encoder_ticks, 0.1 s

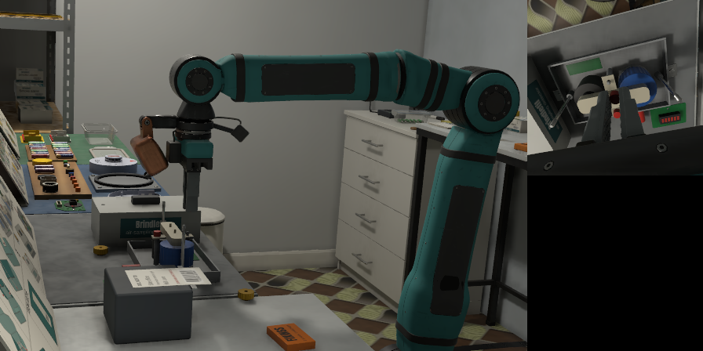R joints -1 -13 106 0 87 -5, 519 13 119, 0 1 -100, -11 99 1, 11. Base. Camera 708 1406 465, -22 -95 -20, -98 21 6
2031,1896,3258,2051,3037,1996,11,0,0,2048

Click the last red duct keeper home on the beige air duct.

2042,1897,3289,2047,3004,1984,0,0,0,2048
